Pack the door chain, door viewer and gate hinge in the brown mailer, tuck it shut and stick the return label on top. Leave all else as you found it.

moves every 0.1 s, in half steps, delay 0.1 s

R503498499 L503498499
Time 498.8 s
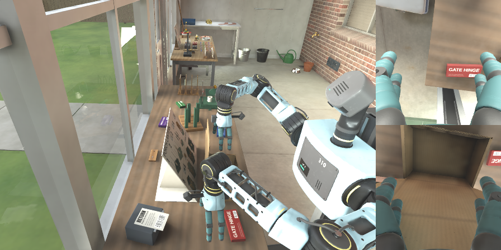C532 R538653475500600500513500401112t519434631i519566631m481566631r481434631e586612533 L519667379500600500487500599112t519566631i519434631m481434631r481566631e574622327

R503496499 L503496499
R503486499e498486499 L503486499e499488502
R503472499e498472499 L503474499e499474502
R503458499e498456499 L503458499e499458502
R503444499e499446497 L503446499e499448502
R503434499e497442497 L503434499e498444504
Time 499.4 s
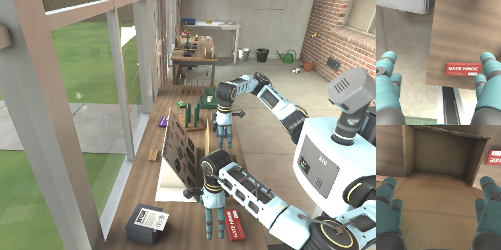C532 R538649475500600500513500401112t519434631i519566631m481566631r481434631e586608533 L519663379500600500487500599112t519566631i519434631m481434631r481566631e574619327

R503432499e497442497 L503434499e498442504
R503438499e497444497 L503438499e499444502
R503446499e496446498 L503444499e499448502
R503444499e498444499 L503442499e499446502
R503444499e498444499 L503444499e499446502
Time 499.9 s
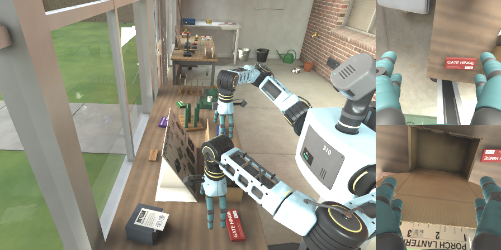C532 R538636475500600500513500401112t519434631i519566631m481566631r481434631e586595533 L519650379500600500487500599112t519566631i519434631m481434631r481566631e574605327

R503444499e499442497 L503444499e499446502
R503448499e498446499 L503448499e499448502
R503444499e496444498 L503446499e499446502
R503442499e496442498 L503442499e499444502
R503440499e496440498 L503442499e499442502
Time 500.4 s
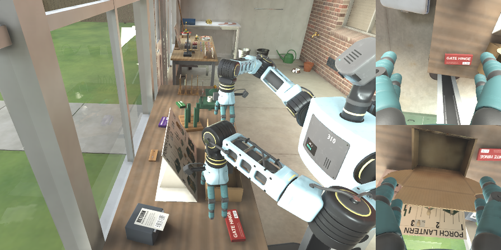C532 R538626476500600500513500401112t519434631i519566631m481566631r481434631e586586533 L519640379500600500487500599112t519566631i519434631m481434631r481566631e574596327

R503438497e497438497 L503440499e499440502
R503440497e497440497 L503442499e499442502
R503444499e499442497 L503444499e499446502
R503454499e498448499 L503454499e498452499
R503468499e497458501 L503468499e498462499
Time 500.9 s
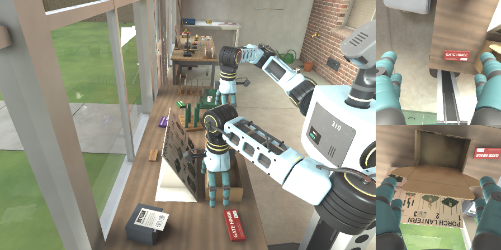C532 R538613475500600500513500401112t519434631i519566631m481566631r481434631e586572533 L519627380500600500487500599112t519566631i519434631m481434631r481566631e573582327

L503482499
hold
hold
hold
L523520501500522500500t500492500i500508500m500508500r500492500
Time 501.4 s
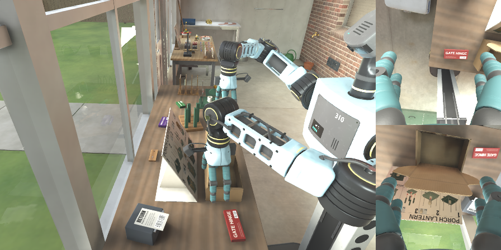C532 R538610475500600500513500401112t519434631i519566631m481566631r481434631e586569533 L519624380501600500487500599112t519566631i519434631m481434631r481566631e573579327

L543544505500546500500t500493501i500506502m500506502r500494502
L561564505500564500500t500484504i500525505m500525505r500475505
L566572507502572501500t500496499i500503499m500503499r500497499
L566572507502572501500
L568572508500572500500t500503498i500494497m500494497r500506497
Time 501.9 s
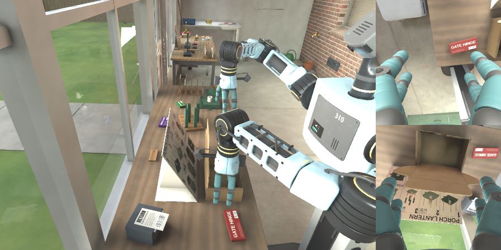C532 R538610475500600500513500401112t519434631i519566631m481566631r481434631e586569533 L528634381500600500521500598089t519554633i519448634m481448634r481552634e575584322

L566572507500572500500t500498500i500502500m500502500r500498500e517528474
L568572508501572498500t500482501i500526501m500526501r500474501e515524478
L566572507501572498500t500500499i500501499m500501499r500499499
L567572510501572498500t500494500i500511500m500511500r500489500
L565572509501572498500t500509499i500489498m500489498r500511498
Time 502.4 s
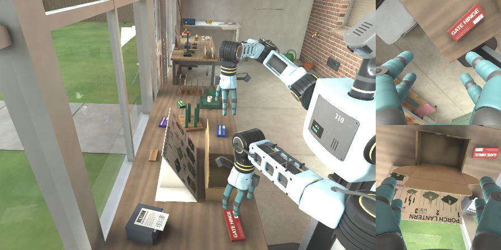C532 R538610475500600500513500401112t519434631i519566631m481566631r481434631e586569533 L541649383500600500566500575077t519548632i519455633m481455633r481545633e579590317

L565572509500572500500
L566572507500572500500
L568574508502572501500i500495499m500495499r500505499
L568572508502572501500
L567572510501574498500e506528496
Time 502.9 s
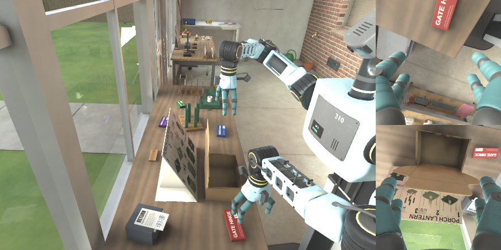C532 R538610475500600500513500401112t519434631i519566631m481566631r481434631e586569533 L554664385500600500595500533092t519554631i519446631m481446631r481554631e581596314

L565572509501572498500e501524503
L563568508500568500500
L547550506500550500500
hold
hold
